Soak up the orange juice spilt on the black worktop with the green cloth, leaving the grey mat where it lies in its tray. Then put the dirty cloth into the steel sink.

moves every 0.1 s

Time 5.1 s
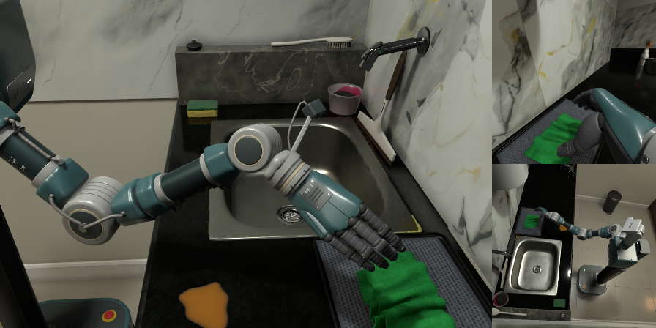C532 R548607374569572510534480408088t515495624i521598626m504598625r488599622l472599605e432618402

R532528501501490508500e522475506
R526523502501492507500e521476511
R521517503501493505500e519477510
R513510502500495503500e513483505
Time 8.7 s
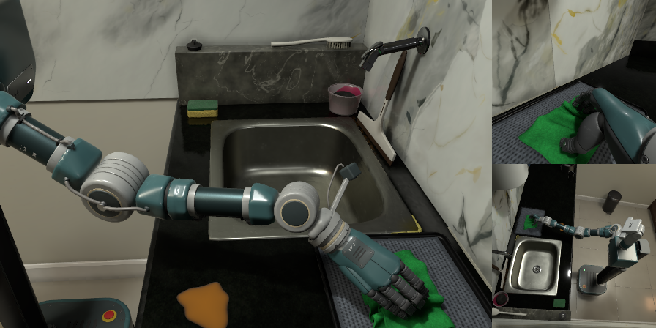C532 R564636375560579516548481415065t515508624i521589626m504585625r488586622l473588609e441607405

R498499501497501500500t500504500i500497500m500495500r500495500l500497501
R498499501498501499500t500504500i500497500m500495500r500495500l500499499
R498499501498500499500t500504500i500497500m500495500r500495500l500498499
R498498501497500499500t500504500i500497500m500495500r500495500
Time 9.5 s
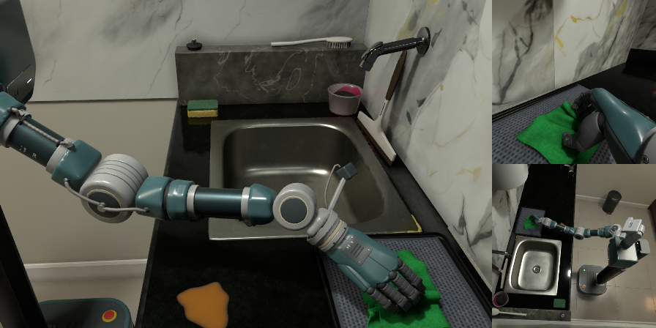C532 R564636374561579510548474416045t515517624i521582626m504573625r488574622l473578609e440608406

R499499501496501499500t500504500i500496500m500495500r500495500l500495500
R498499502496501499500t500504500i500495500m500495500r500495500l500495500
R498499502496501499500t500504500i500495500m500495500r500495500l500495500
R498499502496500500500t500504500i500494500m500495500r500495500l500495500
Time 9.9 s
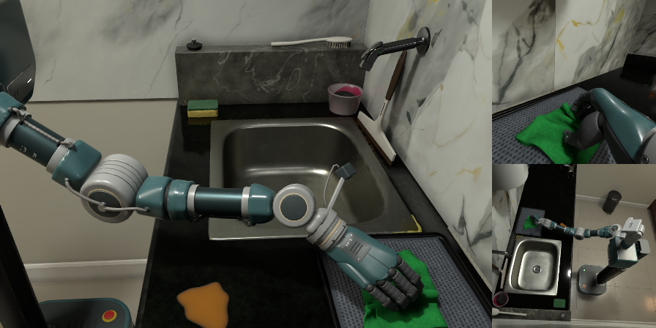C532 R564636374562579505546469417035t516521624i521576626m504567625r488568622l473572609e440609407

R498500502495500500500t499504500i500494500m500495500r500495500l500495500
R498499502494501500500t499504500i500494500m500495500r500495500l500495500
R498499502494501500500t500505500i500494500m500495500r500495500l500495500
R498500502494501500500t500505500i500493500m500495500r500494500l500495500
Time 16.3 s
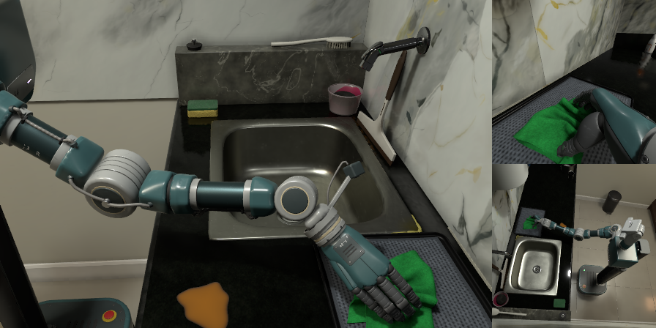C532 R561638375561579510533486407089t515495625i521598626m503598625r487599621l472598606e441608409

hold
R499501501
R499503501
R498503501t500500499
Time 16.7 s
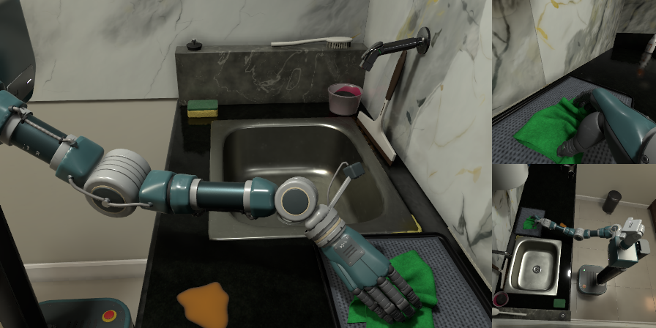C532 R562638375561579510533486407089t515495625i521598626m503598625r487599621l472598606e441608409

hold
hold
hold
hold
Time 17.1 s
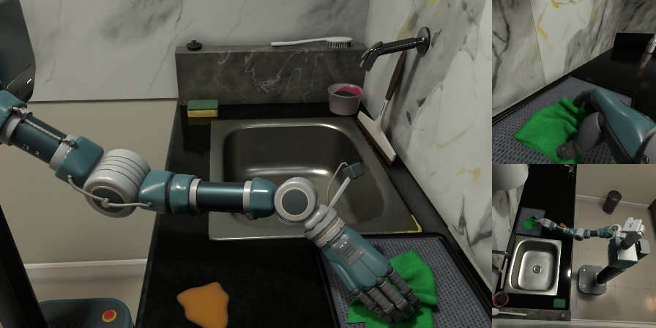C532 R561639375561579510534486407089t516495624i521598626m503598625r488599621l472598606e441608409

R499498501499500500500t499508500i500495500m501495500r500494500l500495502
R499495501498500499500
R499495502498500499500t499508501m500495500r500494500l500495502
R498497502498500499500t500508501i500496500m500495500r500494500l500494501
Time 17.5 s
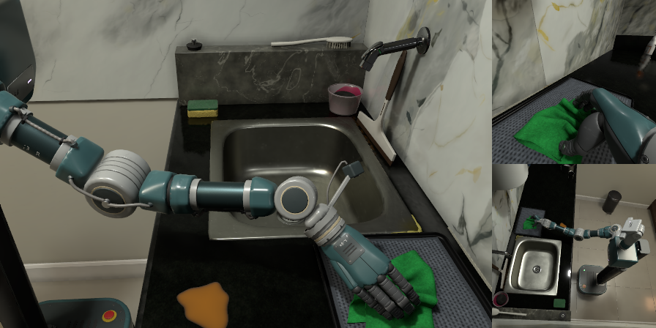C532 R562638375561579509534485407077t515502624i521593626m504594625r488593621l473591609e441608409

R498497501498500500500t500507500i500496500m500495500r500494500l500495501
R498498501497500500500t500505500i500496500m500495500r500494500l500497500
Rt500503500i500496500m500495500r500494500l499501499
R498499501498500499500t500504500i500496500m500495500r500494500l499503498
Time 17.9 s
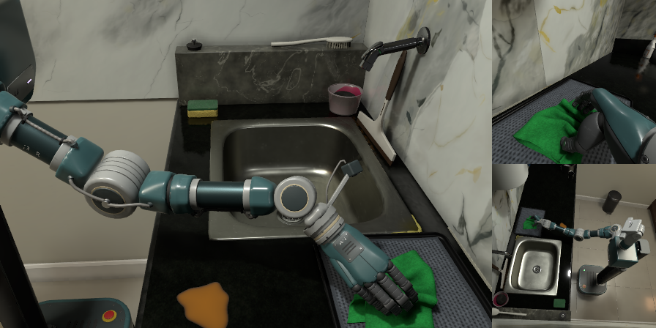C532 R562637375561579507533482408064t515509624i521588626m504587625r488585621l473582611e441609409

R498498501498500499500i500496500m500495500r500495500l499503498
R498499501497500500500t500504500i500496500m500495500r500495500l499507498
R499499501497500500500t500504500i500496500m500495500r500495500l499508498
R499499501497501500500t500504500i500495500m500495500r500495500
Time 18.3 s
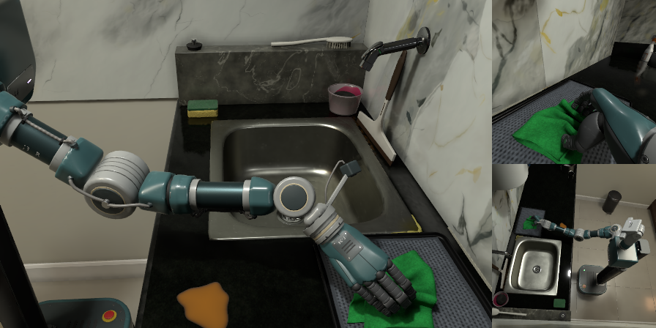C532 R561637375561579504533479408055t515513624i521584626m504582625r488580621l473586610e440609410

Rt500504500i500495500m500495500r500495500
R498498502497500500500t500504500i500495500m500495500r500496500
R498499502497500500500t500504500i500495500m500495500r500495500
R498499502496500499500t500504500i500495500m500495500r500496500
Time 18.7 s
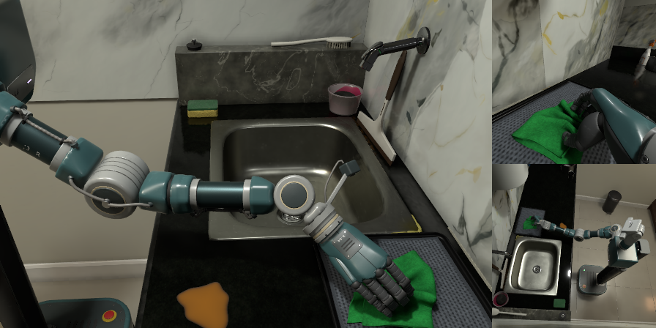C532 R561637375561579501533475409044t515517624i521578626m504575625r488574621l472590609e440609410

R499499501497500499500t500504500i500495500m500495500r500496500
R498499501496500500500i500494500m500495500r500496500
R499499501496501500500t500504500i500494500m500495500r500496500
R498499501496501500500i500494500m500495500r500496500
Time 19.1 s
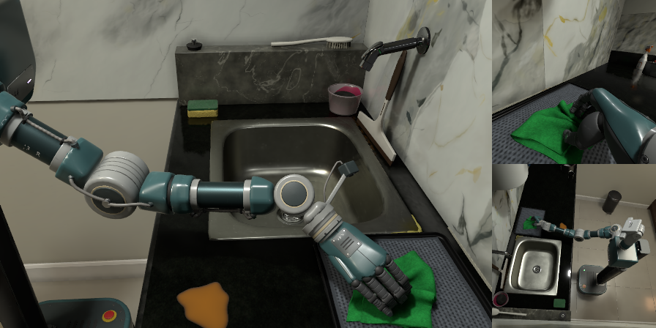C532 R562637375562579496532470410033t516522625i521570626m504569625r488569621l472590609e440610410

R499499502496501500500t499504500i500494500m500495500r500496500
R498500501495500501500t499504500i500494500m500495500r500496500
R498500502495501501500t500504500i500494500m500495500r500496500
R498499501494501501500t500505500i500494500m500495500r500496500
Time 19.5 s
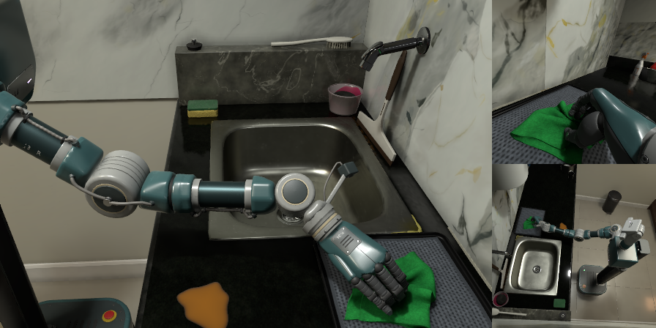C532 R561638375561579491532465412024t515525625i521564626m504564625r488565621l472590609e440609411

R499499502494501501500t500505500i500494500m500495500r500496500
R499500501493501501500t500505500i500494500m500494500r500496500
R499500502493502502500t499505500i500494500m500494500r500496500
R498500502492503502500t499505499i500493499m500493499r500496500
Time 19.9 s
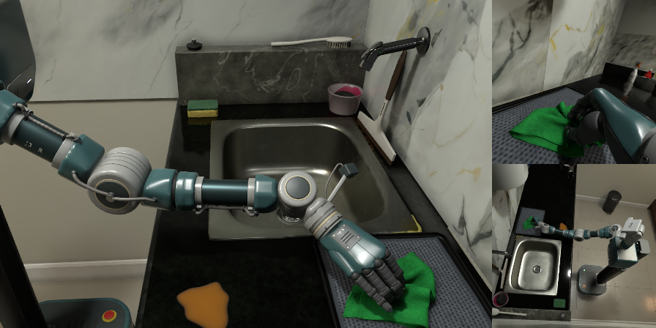C532 R562638375558579481531457415013t516529625i521556626m504559627r488559621l472590609e441608411

R498500502493503502500t499506500i500493500m500493499r500495500
R498500501494502502500t500507499i500493499m500492498r500495500
Rt499502499i500494499m500497498r500495500
Rt500510497m500494497r500492500
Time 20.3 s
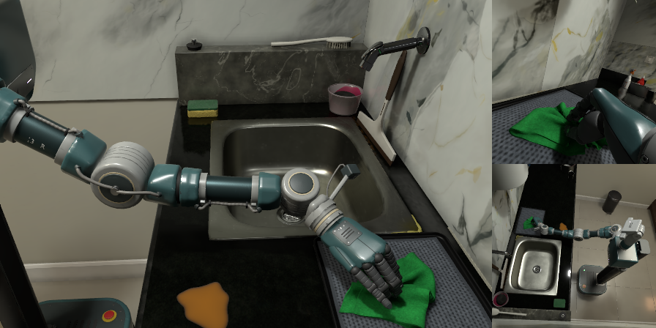C532 R562638375556579475530452417009t516530625i521551626m504557627r488555622l472590609e443605412

R498501501499501501500t501522493i499490496m501491496r500492500
R498500501t503533487i498484493m501487495l500499500
R498493501t503536485i498483492m501487494
R497485501r501493497l500499500
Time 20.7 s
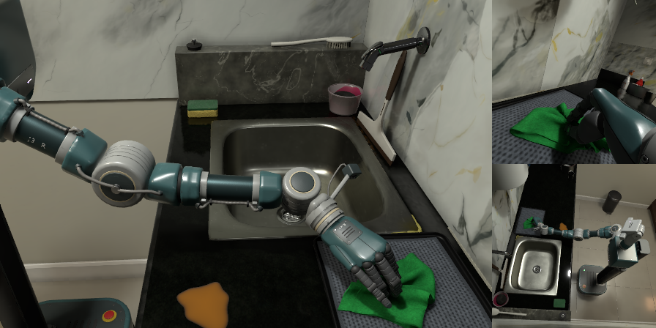C532 R562637375555579473530452418006t515532625i520549625m504556627r487550623l472589609e443605412

R496474501t504535484m501487493l500498501
R495465501i499482491m501486493r501494497
R493457501500499499500
R489451501l501500500e497504500
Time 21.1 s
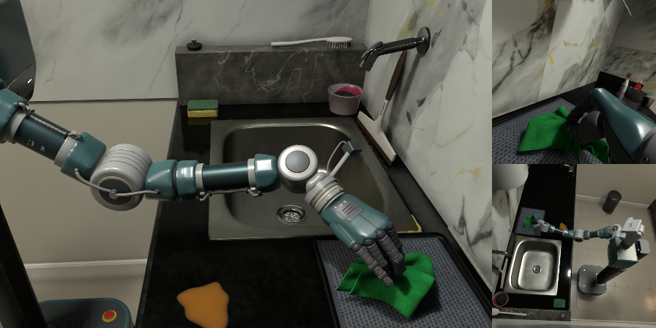C532 R560623375556579474530452418006t516533625i521550625m505557627r487547622l472587610e442607413

R477452500l501501499e491513500
R464457498500499500500e484521500
R452470498e476530501
R446479496500499500500e471532492
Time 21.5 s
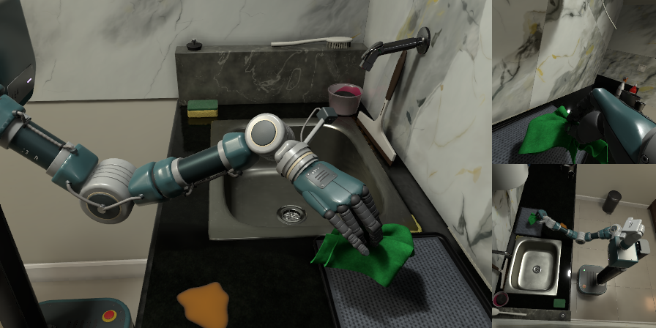C532 R548608375557579475531452418005t516533625i521550625m505557627r487547622l472586610e435616414

R446488497e470530484
R452491497501499500500e473524483
R461493499e477517483
R469495499e482512481
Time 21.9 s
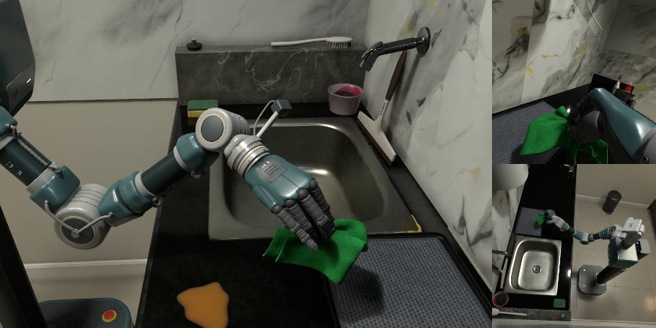C532 R527604374557579477532452418005t516533625i521550625m505557627r487547622l472586610e424626408

R481497500e490506485
R492499500e496502493
R499499501500500500500e500499499
hold
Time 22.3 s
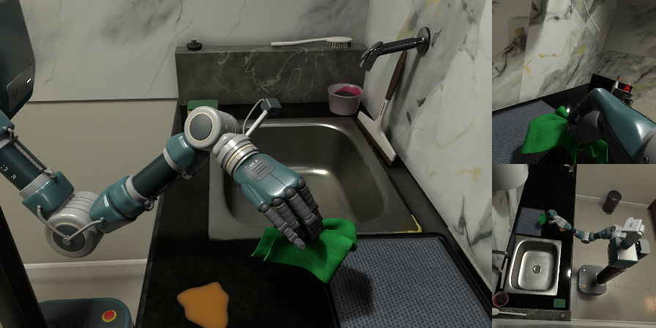C532 R524604373557579477532452418005t516533625i521550625m505557627r487547622l472586610e421628404

hold
hold
hold
hold
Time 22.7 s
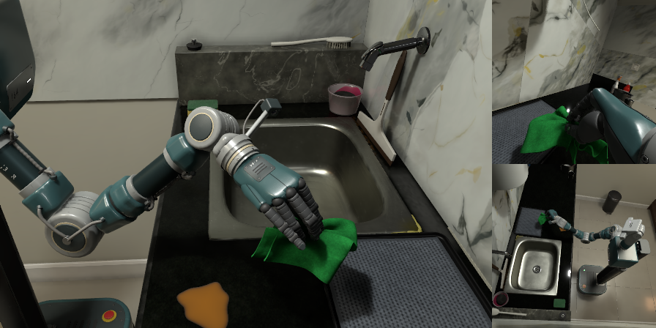C532 R524604374557579477532452418005t516533625i521550625m505557627r487547622l472586610e421628404

R486504500
R473510499e477514490
R460516498500499500500e464520486
R454518498
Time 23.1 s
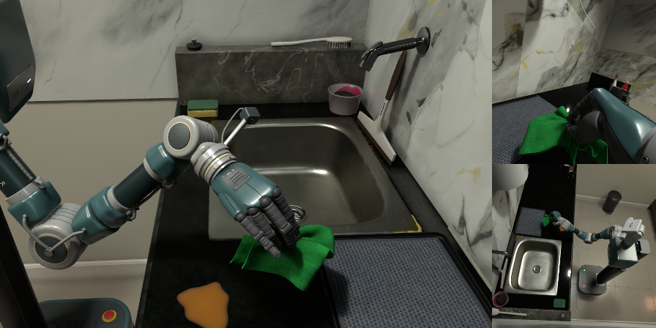C532 R513608373557579477533452419005t516533625i521550625m505557627r487547622l472586610e413632401

R449522498501499500500
R448523499
R452527499
R458531499e445512491
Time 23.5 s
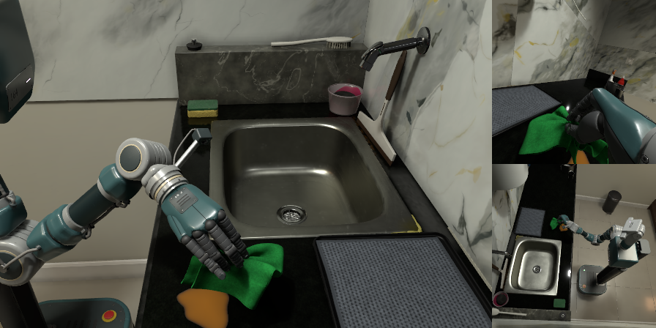C532 R494618372558579478534453418005t516533625i521550625m505557627r487547622l472586610e392641399

R467537499500499500500e449508491
R475539499
R483539500
R487534501
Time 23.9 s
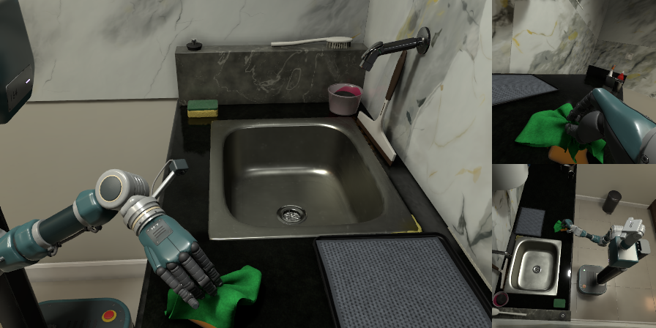C532 R485632372558579479534453419005t516533625i521550625m505557627r487547622l472586610e374643398

R491527501
R492519501
R493510501
R492504500
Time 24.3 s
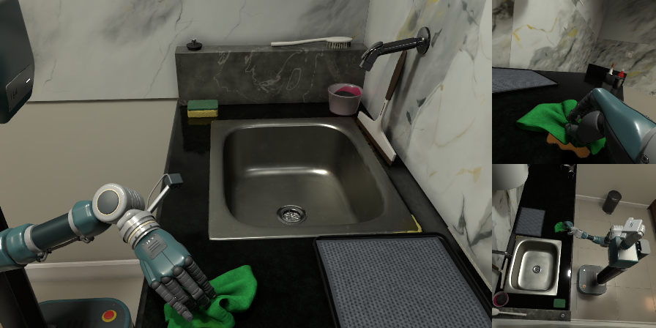C532 R482640372558578479534452419005t516533625i521550625m505557627r487547622l472586610e367643399

R493503494
R495503489
R499503484
R504503482
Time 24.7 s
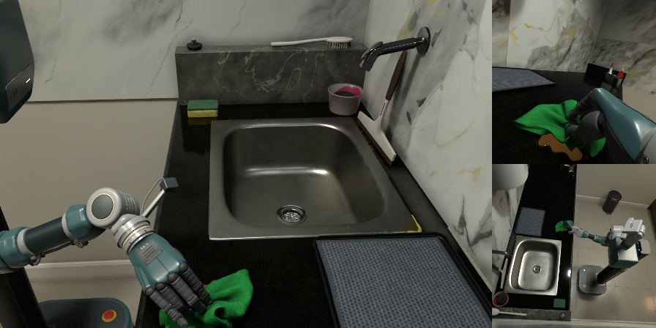C532 R481640368558578479534452419005t516533625i521550625m505556627r488546621l472586610e365643396

R513503484
R519503491
R521503504
R518503517e518503514
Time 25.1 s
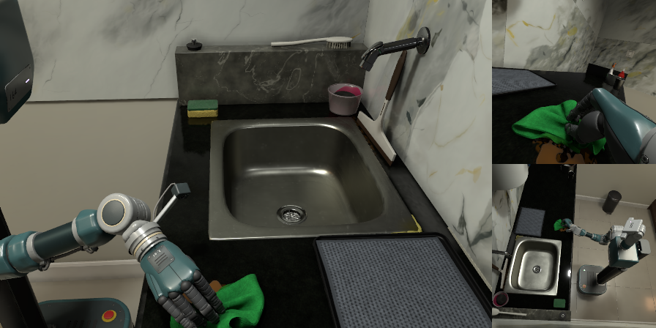C532 R486640365558579478534452419005t516533625i521550625m505557627r488546621l472586610e371642394

R512502527e513504519
R506502531e507502511
R500502533e502501502
R495502531e498501504
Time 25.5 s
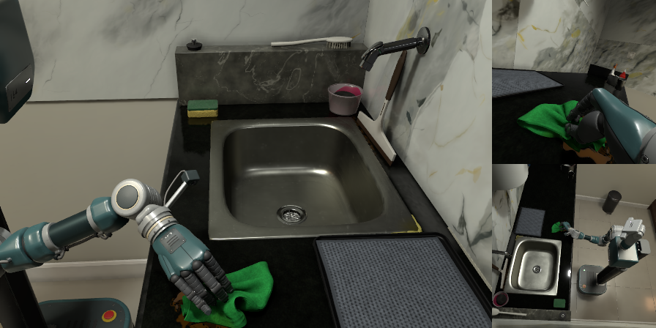C532 R490640375558579478534452419005t516533625i521550625m505557627r487548622l472587610e375643398

R486502525e489502509
R478502517e480503515
R472502506e473502509
R470502497e471499501
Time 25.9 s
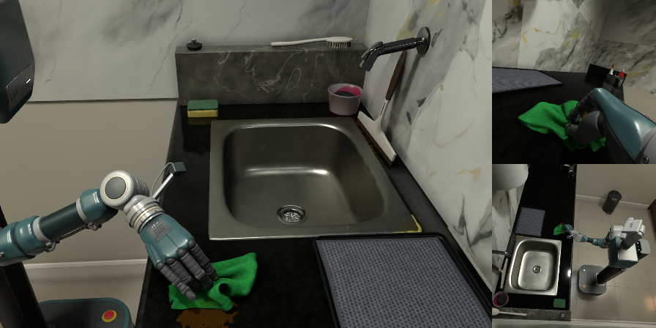C532 R481640382558578479534452419005t516533625i521550625m505557627r487547622l472587610e368644402

R471502490
R473502485
R481502480
R490502475
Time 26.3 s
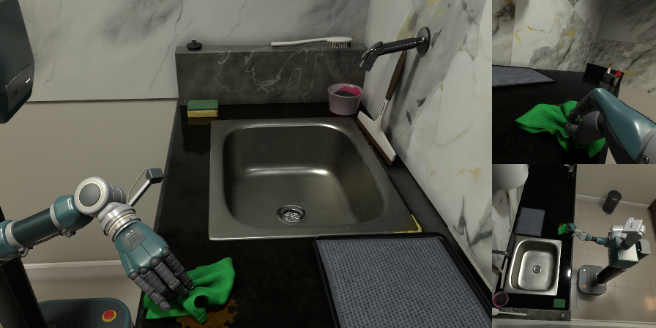C532 R473640377558578479535452419005t516533625i521550625m505557627r488546621l472587610e358642399

R503502474
R513502475
R518502475
R518502475
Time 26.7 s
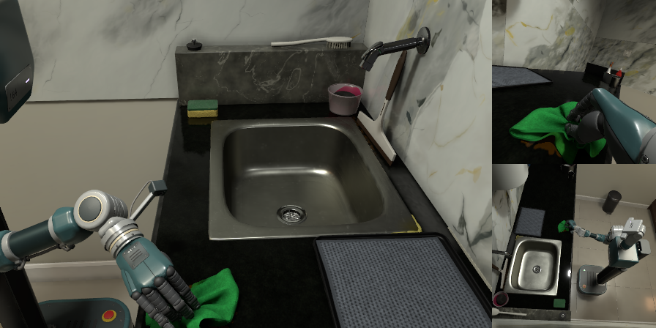C532 R476640367558579479535453419005t516533625i521550625m505556627r488546621l472587610e360641392

R518502477
R521502480
R526502489e525500497
R528502499
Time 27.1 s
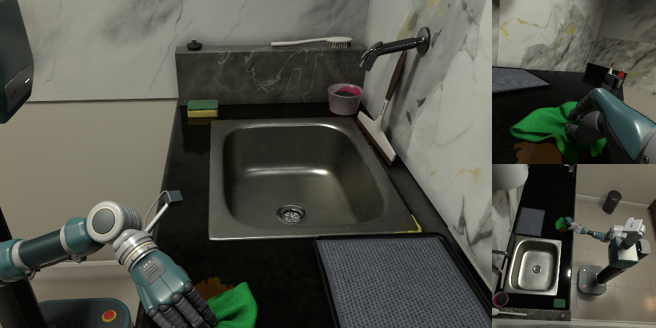C532 R485640359558579479534453419005t516533625i521550625m505557627r488546621l472587610e368640387

R525502513
R519502522
R509502529
R501500531
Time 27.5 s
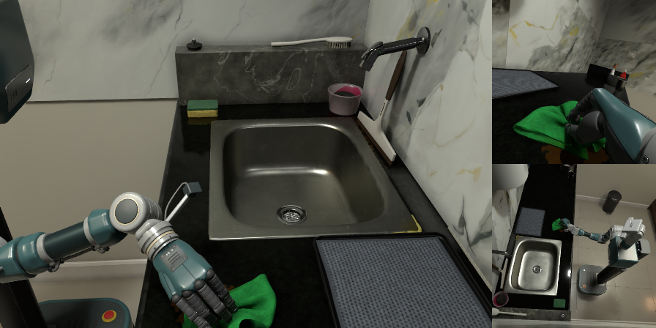C532 R491640367558579478534452419005t516533625i521550625m505557627r487547622l472587610e376641391

R498490528501499500500
R501478523501497500500
R506467522500496500500
R510463524500494500500
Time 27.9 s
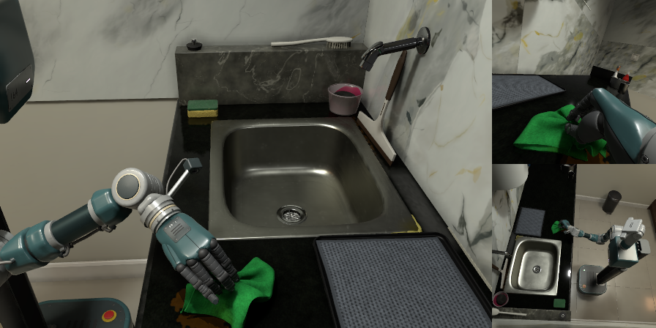C532 R493631376558579481538453420005t516533625i521550625m505557627r487547621l472587610e379642394

R517463529500493500500
R523465531500492500500e537495508
R527466533500492499500
R528467533501492499500
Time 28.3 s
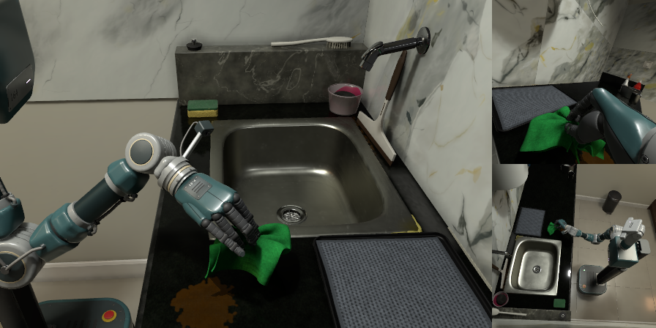C532 R501619387560579486545453424005t517533625i521550625m505556627r488546621l472587610e393640397

R525470530501492500500
R522473527500493500500
R518478522500494500500
R514483518500496500500
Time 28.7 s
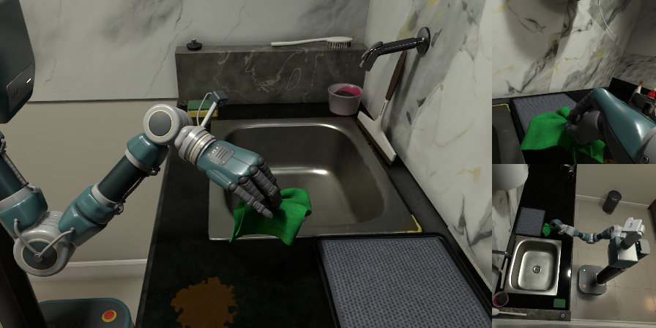C532 R512608399561579493553453429005t517533625i521550625m505556627r488546621l472587610e407636400

R507490510
R502495505500499499500
hold
hold
